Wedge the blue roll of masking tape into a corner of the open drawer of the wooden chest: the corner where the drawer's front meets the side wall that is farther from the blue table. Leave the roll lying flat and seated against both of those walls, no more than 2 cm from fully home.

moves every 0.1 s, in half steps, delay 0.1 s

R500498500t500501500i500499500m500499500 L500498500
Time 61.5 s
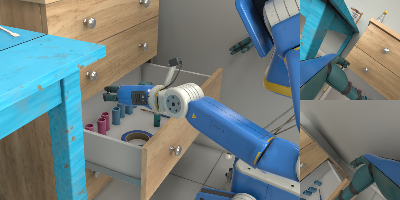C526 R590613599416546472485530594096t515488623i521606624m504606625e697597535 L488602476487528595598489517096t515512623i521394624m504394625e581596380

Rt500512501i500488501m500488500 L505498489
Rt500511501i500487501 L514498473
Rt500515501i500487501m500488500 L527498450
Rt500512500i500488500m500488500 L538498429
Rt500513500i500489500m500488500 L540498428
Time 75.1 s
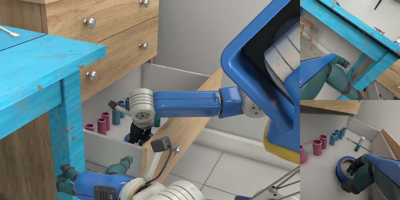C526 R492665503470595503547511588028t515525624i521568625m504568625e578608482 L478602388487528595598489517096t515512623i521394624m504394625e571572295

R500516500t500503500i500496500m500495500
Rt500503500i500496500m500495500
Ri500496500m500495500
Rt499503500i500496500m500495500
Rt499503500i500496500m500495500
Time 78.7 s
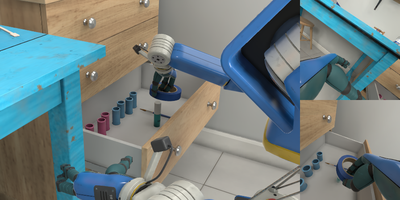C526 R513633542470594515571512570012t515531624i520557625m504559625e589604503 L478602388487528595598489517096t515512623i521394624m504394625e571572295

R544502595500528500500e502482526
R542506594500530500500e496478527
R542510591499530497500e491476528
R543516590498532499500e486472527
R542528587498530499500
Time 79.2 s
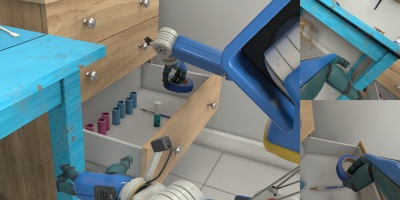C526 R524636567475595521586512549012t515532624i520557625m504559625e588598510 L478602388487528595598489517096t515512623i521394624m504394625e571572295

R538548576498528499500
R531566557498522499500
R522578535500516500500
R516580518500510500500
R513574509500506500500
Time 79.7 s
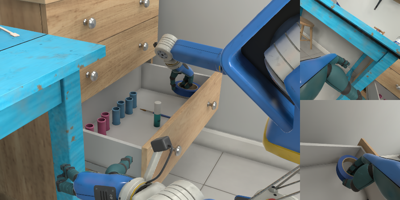C526 R532652582481595524595512530012t515532624i520557625m504559625e582593512 L478602389487528595598489517096t515512623i521394624m504394625e571572295

R515562506500504500500
R515548506500504500500
R514534505
R508516503
R504504501
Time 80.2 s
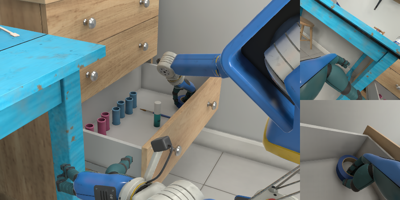C526 R536666584482595524596512527012t515531624i520557625m504559625e577590512 L478602389487528595598489517096t515512623i521394624m504394625e571572295

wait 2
R501498498
Rt501518494i500487495m500493497
R504498501t500506499i500496499m500498499
R511496502t500499500i500501500m500501500
R514496505t500497500i499503500m500503500
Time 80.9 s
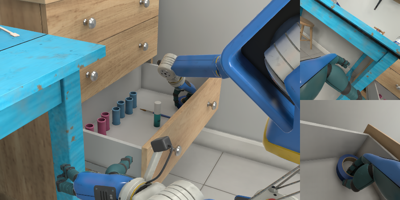C526 R537666584482595524596511527014t515529624i520558625m504560625e579591512 L478602388487528595598489517096t515512623i521394624m504394625e571572295

R512496503t500496500i500505500m500505500
R512496503t500494500i500511500m500509500
R512496503t500494500i501509500m500507500
R514496505i501506500m500504500
R512496503
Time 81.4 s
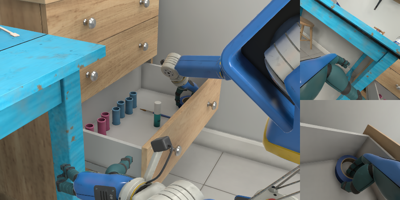C526 R539666585482595524596512527032t515521624i521568625m504568625e582593512 L478602388487528595598489517096t515512623i521394624m504394625e571572295

R514498505
R514498505t500502499
R515498503t500504499
R500498500t500507499
Rt500510499
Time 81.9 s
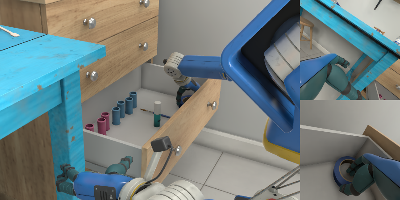C526 R541666586481595524596512527038t515516624i521568625m504568625e584594512 L478602388487528595598489517096t515512623i521394624m504394625e571572295

R498496499t500511499
Rt500510499
Rt500511499
Rt500511499
Rt500506499i500506500m500506500
R501498498t500505499
R497494498t500504499
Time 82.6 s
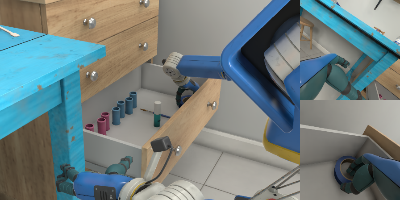C526 R540666585481595524596512527038t515520625i521573625m504573625e583593512 L478602388487528595598489517096t515512623i521394624m504394625e571572295

R495474497
R497450498500498500500t500501499i500502500m500503500
R497426498502496501500t500487500i500512500m500513500
R494412498502494501500t500485500i500512500m500512500
R492404497504488501500t500487501
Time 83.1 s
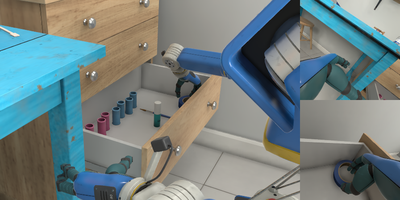C526 R539652585481595524595512529055t515513624i521583626m504584626e588596513 L478602389487528595598489517096t515512623i521394624m504394625e571572295

R492402497504482501500t500493500
R489404495506478502500t500497500
R485404494506478502500
R483414493506480502500e518490517
R483422496505480503500
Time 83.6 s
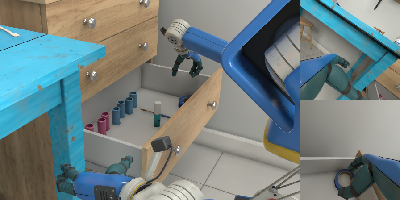C526 R535628584475593525588511546064t515507624i521586625m504587625e594596516 L478602388487528595598489517096t515512623i521394624m504394625e571572295

R488450497503486502500
hold
hold
hold
hold
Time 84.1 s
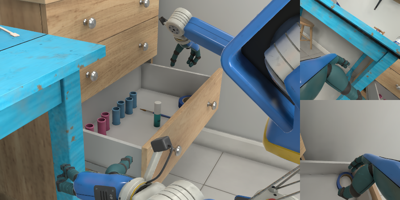C526 R534622583473593525585511552064t515507624i521586625m504587625e595595517 L478602389487528595598489517096t515512623i521394624m504394625e571572295

hold
hold
hold
hold
hold
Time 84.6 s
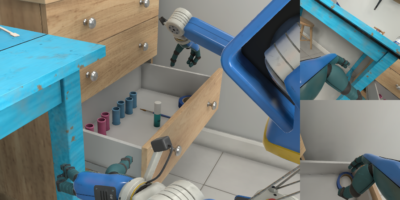C526 R534622583473593525585511552064t515507624i521586625m504587625e595595517 L478602388487528595598489517096t515512623i521394624m504394625e571572295

done
